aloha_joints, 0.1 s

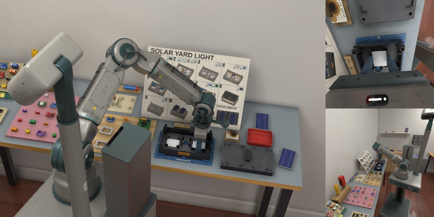R joints 82 61 -56 102 66 57 -6, -194 -458 29, 3 -4 -100, -31 95 -5, 39. Torso joints 551. Base. Camera -643 791 1453, 32 -65 -69, -88 -47 3
[1.427, 1.072, -0.985, 1.773, 1.156, 0.986, -0.101, 0.36, 0.551, 0.000, 0.000, 0.000]

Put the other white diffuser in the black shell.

[1.432, 1.080, -0.975, 1.772, 1.165, 0.976, -0.106, 0.31, 0.551, 0.000, 0.000, 0.000]
